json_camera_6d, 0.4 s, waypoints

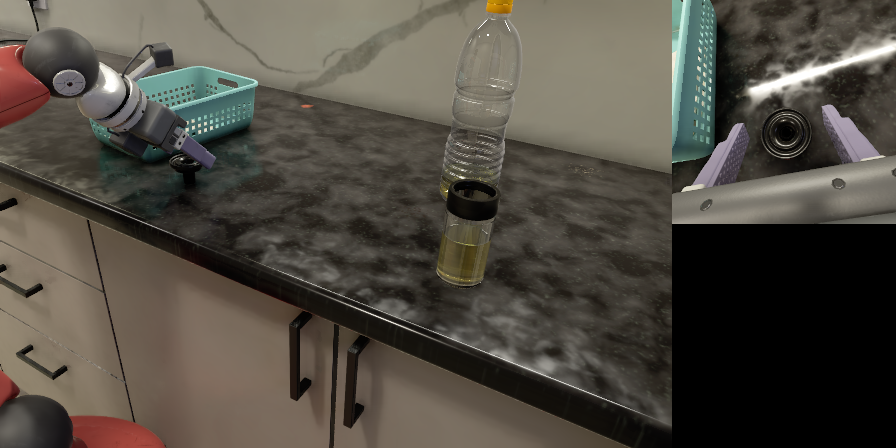R -222 -107 800, 39 33 86, 81 32 -49, 75. Camera 1209, 3 -86 -50
{"arm": {"position": [-0.222, -0.107, 0.800], "rotation": [0.437, -0.888, 0.145, 0.812, 0.320, -0.488], "gripper": 0.075}}

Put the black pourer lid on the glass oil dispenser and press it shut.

{"arm": {"position": [-0.223, -0.102, 0.802], "rotation": [0.437, -0.888, 0.145, 0.812, 0.320, -0.488], "gripper": 0.075}}
